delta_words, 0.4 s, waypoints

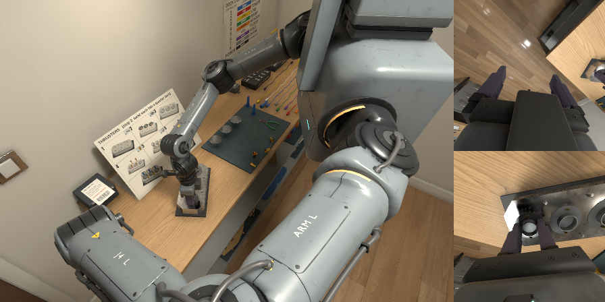R -138 891 556, 0 100 0, 3 0 100, 34. L -220 682 171, 0 100 0, 7 0 100, 94. Base. Camera 951, 0 74 67, 100 0 0

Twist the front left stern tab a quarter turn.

R right 1 up 6 cw 1 open 10 L right 0 B500500500
